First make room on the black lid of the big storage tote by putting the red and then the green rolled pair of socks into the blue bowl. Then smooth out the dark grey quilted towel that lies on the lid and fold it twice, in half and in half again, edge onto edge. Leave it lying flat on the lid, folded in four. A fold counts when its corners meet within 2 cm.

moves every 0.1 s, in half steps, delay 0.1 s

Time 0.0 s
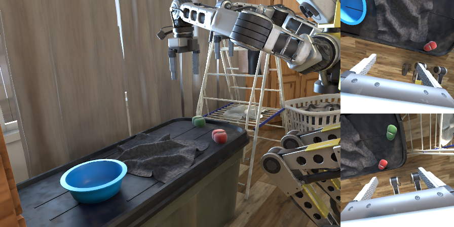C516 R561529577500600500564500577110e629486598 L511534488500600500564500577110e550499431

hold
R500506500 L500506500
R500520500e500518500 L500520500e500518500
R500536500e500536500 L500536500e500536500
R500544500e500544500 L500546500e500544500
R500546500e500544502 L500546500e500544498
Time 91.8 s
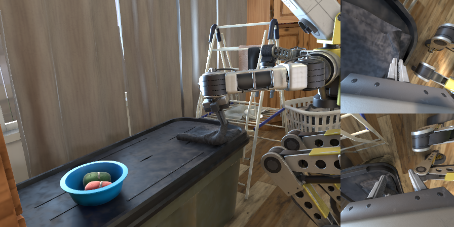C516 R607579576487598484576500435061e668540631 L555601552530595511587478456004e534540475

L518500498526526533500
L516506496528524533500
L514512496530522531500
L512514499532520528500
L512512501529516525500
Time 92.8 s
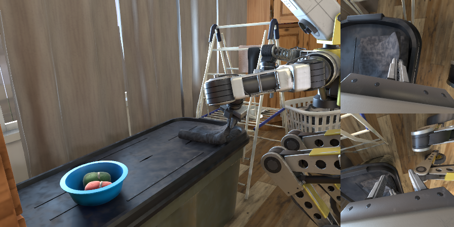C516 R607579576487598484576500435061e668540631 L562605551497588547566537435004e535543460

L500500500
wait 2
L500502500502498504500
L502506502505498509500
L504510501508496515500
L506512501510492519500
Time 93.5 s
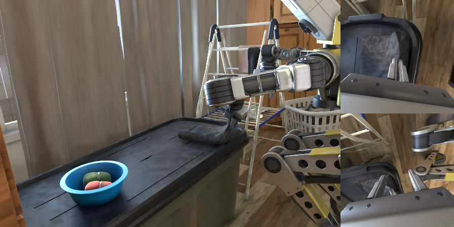C516 R607579576487598484576500435061e668540631 L562605551494587549565540436004e535544460

L506514501511492521500e500520514
L504512501510492519500
L504508501510494515500
L502506502507496511500
hold
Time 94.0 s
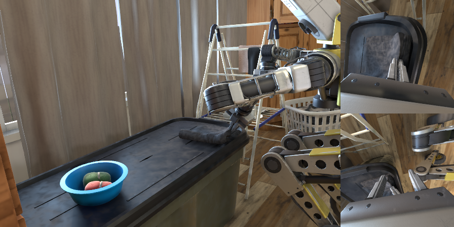C516 R607579576487598484576500435061e668540631 L563609551476580555561557445004e535550463

hold
hold
hold
L504500498500500500513
L507498495500500500522
L509496493
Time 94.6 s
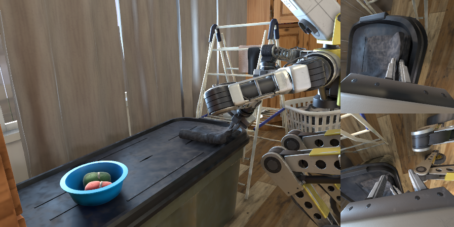C516 R607579576487598484576500435061e668540631 L564609551474579556560559446024e536551464

L509494493500500500503
L507488493498498496500
L507478495495494493500
L510464497490488487500
L510456499490482481503
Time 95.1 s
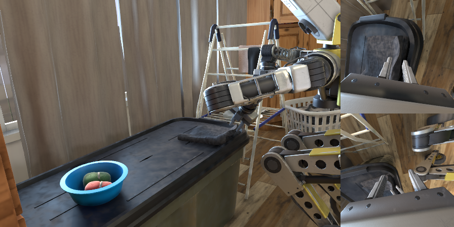C516 R607579576487598484576500435061e668540631 L566605549476581553565554446029e535550464

L499462512493470477500
L485474528495458474500
L475484541497452474500e497492545
L470492548501448474503e499498542
L466494551503446473500e503504544
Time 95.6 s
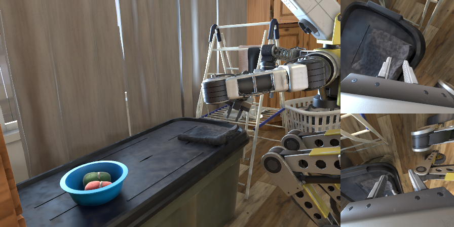C516 R607579576487598484576500435061e668540631 L563597556479589541590534472035e534545473

L468494548501446474500e503504542
L468494548501446476500
L466498551502444482500
L462506551501444492500
L456514550498446502500
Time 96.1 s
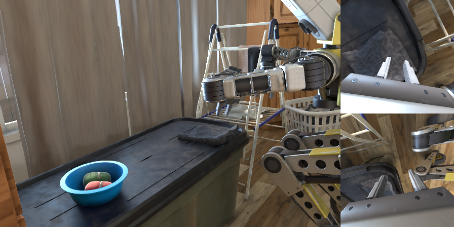C516 R607579576487598484576500435061e668540631 L554596570479593530596513524035e536546486

L452520550496444513500
L452526550493444521500
L454526548491448523500
L457522544493452521500
L468518532496464517500
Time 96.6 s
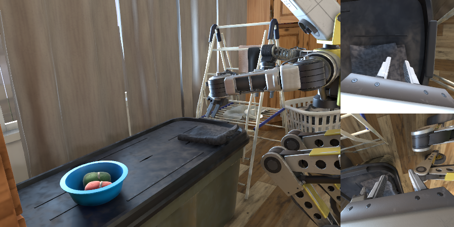C516 R607579576487598484576500435061e668540631 L541602584456589508569528567035e544549508

L478512521497476510500
L487504510499488506500
hold
L500500500
hold
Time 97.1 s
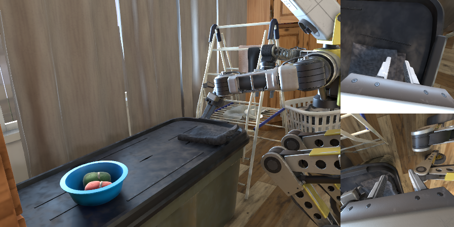C516 R607579576487598484576500435061e668540631 L537604588449586499555534576035e551550518

hold
L498504498504500500500e493494493
L494508499510498497500
L490510497518496496500
L487516494524496495500
L487520492526496495500
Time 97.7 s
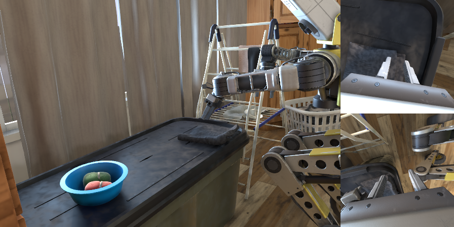C516 R607579576487598484576500435061e668540631 L536606587450587504554527579035e549550515

L487522494524496495500
L491524495518498496500
L494526497512498497500
L496522500
L500516500
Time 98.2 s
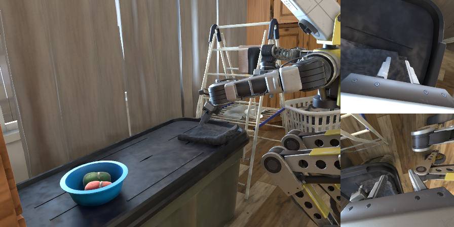C516 R607579576487598484576500435061e668540631 L533612586454587519553509585035e544555505

hold
hold
L500502500500500500490
L500502500500500500490
L500502500500500500490
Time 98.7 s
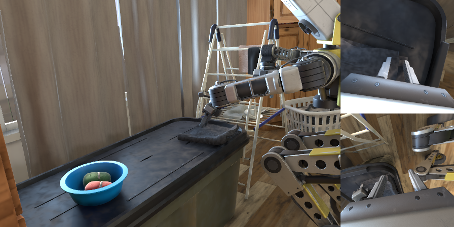C516 R607579576487598484576500435061e668540631 L533614586454586520552509585025e544557505

L500502500500500500490
L500502500500500500492
L500502500500500500492
hold
hold
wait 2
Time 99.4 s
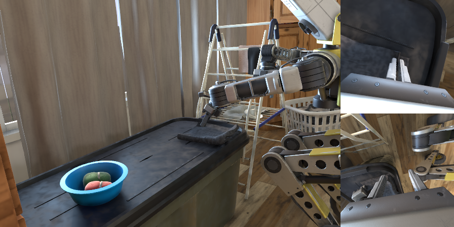C516 R607579576487598484576500435061e668540631 L533614586453586520552509585008e544557505

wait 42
L500498500
L502492500
L504482503498504500500
L507476507494506503500
L509478511489508507500
L509488509485508510495
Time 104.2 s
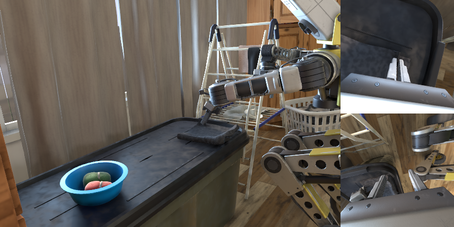C516 R607579576487598484576500435061e668540631 L534610586453586519554511583006e544555506

L509498507487506510500
L507502507491504507500
L502502504495502505500
hold
hold
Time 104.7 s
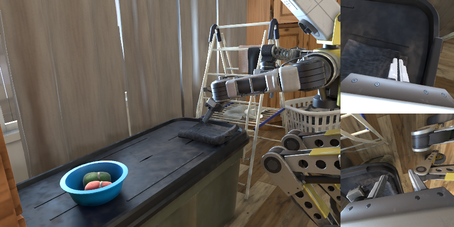C516 R607579576487598484576500435061e668540631 L536609588448584513557523579003e547553512

hold
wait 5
R498502502504490501490 L500502500502502498500
R495506507508480501482 L500502500503506496500
R492508513516466502500 L500500500507510491500
R490512517523452503491 L500500500510512487500e482496468
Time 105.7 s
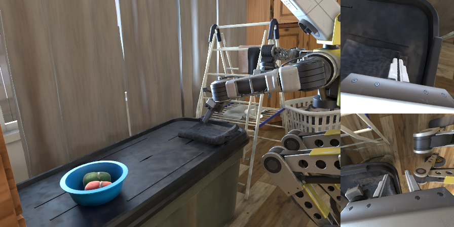C516 R607579576487598486581502441043e667540630 L536609588449585515559521578003e547553510

R488514520525446503500 L498500500514514482500
R486514520525442503492 L498500502514516482500
R484514520527442503500 L500502500514516482500
R484514520527442503491 L500500500514516484500
R484514520527440505500 L500500500514516484500
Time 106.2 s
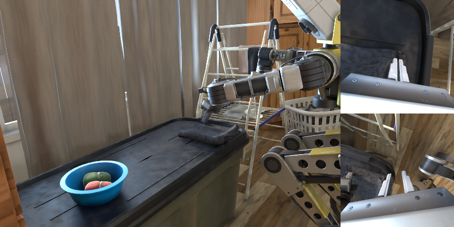C516 R603583582487599503599513490026e662539629 L536609588466589531570502571003e542554501

R484514520527440505492 L500500500514516482500
R484512520527442503500 L500500500514514482500
R482512518527442503492 L500500500514514482500
R482512518527442505500 L500498500516516482500
R482512518525442505500 L500500498514516482500
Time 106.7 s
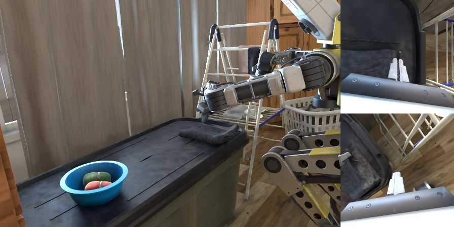C516 R599587587478596519587511548000e661539629 L536609588486588546578482559003e539557491

R475514513523442507500 L500498498512514486500
R467518508519442510500 L500498500511510489500
R456524499512444517500 L498498500507506493500
R447528492507446523500e525514505 L500500500503504496500
R442530487503446526500e525520503 Le498496498
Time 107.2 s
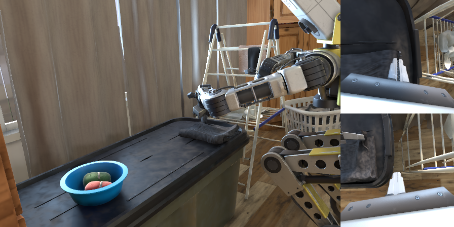C516 R590592590458588519548504588000e665541630 L536609588502583556581466548003e539559485

R438528485501446526500
R438528484499446526500
R440530483499446526500
R441530483499446526500 L500500500
R445528481499448526500
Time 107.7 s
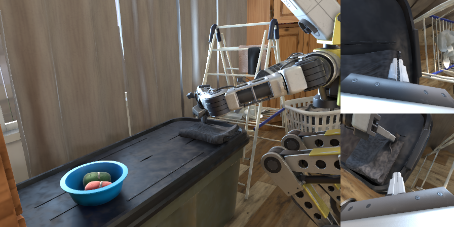C516 R574600586434575492496507600000e669547630 L536609588503583556581465547003e538559485

R460520485498460520500
R473512491499474512500
R479508493499480510500e471472497
R482512484497480508500e453444494
R480510488499480508500e429410483 Le500500500
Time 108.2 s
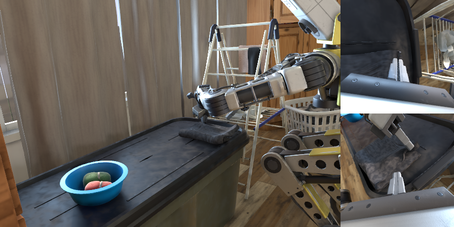C516 R564605583429563468461504592000e663545629 L536609588503583556581466547003e538559485

R480508498501484510500e411386463
R483506508501488510500e415402452
R490506503500488504500e445452464
Re478486485
R500504498500498500500
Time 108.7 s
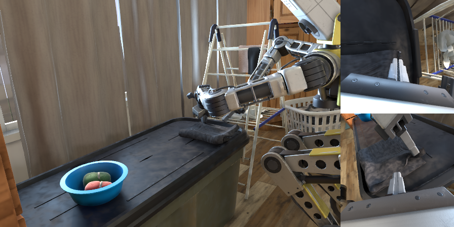C516 R559607582430558457448500585000e644523621 L536609588503583556581466547003e538559485

R500502500
hold
hold
R494508497
R489516493
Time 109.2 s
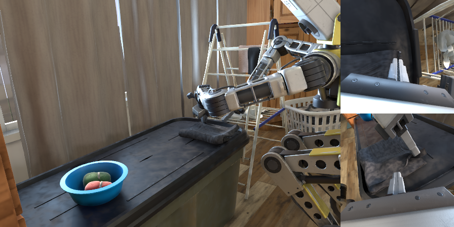C516 R558608581431558457447500585000e643523620 L536609588503583556581466547003e538559485

R487520492e494530503
R485518494
R492512497
hold
hold
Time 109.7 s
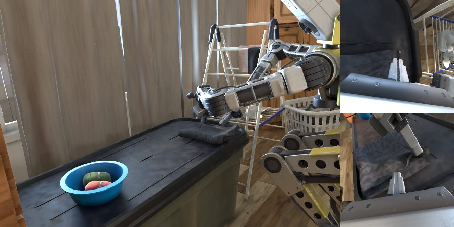C516 R555612580431558457447500585000e641528620 L536609588503583556581466547003e538559485

hold
R500504500
R500508500e507512505
R500508500e509516507
R500506500e509516507
R500506500e504510503
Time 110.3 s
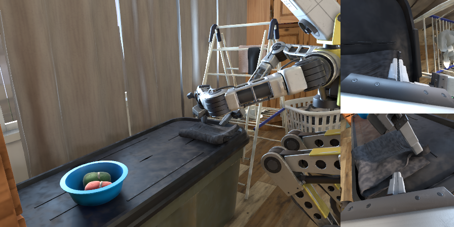C516 R555613580431558457447500585000e642531621 L536609588503583556581466547003e538559485

R500508500e502508502
R500508500e504512503
R500504502
R500504502
R500506500
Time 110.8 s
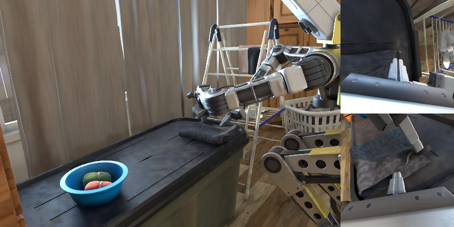C516 R555615580431558457447500585000e643533622 L535609588503583556581466547003e538559485

R500506498
R500506500e509512505
Re509510505
hold
R500502500 L500502500
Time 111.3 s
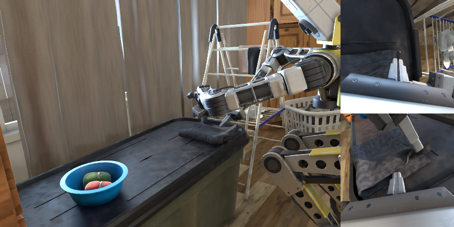C516 R555615580430557456447500585000e644535622 L536609588503583556581466547003e538559485

L500504500
hold
R500502500
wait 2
L504502503
L509502505
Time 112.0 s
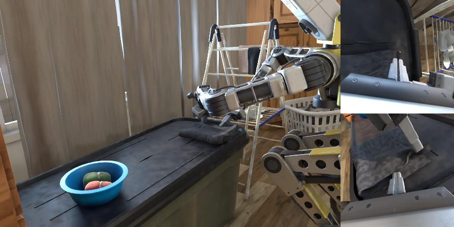C516 R555615580430557457447500585000e644535622 L536609588503583556581466547003e538559485

L513504506
L517506510
L515506510
L511504507
hold
